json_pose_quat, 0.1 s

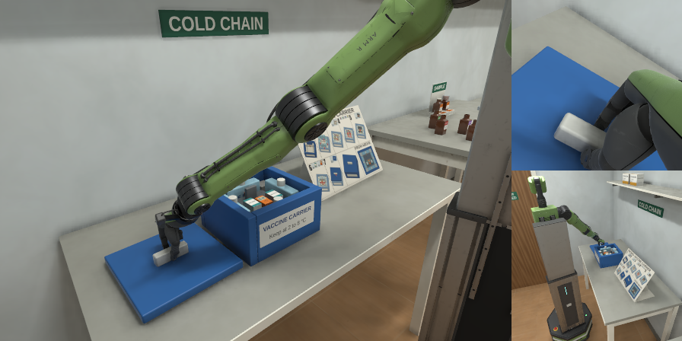R 366 -659 47, 11 -2 -99, -17 -99 0, 9, tips 15 30 124, 16 63 125, 7 44 74, -10 40 66. Base. Camera 723 -46 548, -70 -61 -39, -64 76 -4
{"arm": {"position": [0.366, -0.659, 0.047], "rotation": [0.003, 0.995, -0.086, 0.057], "gripper": 0.009, "thumb": [0.015, 0.030, 0.124], "index": [0.016, 0.063, 0.125], "middle": [0.007, 0.044, 0.074], "ring": [-0.010, 0.040, 0.066]}, "base": [0.000, 0.000, 0.000]}

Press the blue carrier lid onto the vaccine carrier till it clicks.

{"arm": {"rotation": [0.004, 0.995, -0.086, 0.057], "gripper": 0.000, "thumb": [0.018, 0.060, 0.112], "index": [0.022, 0.031, 0.111], "middle": [0.007, 0.044, 0.071], "ring": [-0.010, 0.040, 0.063]}}
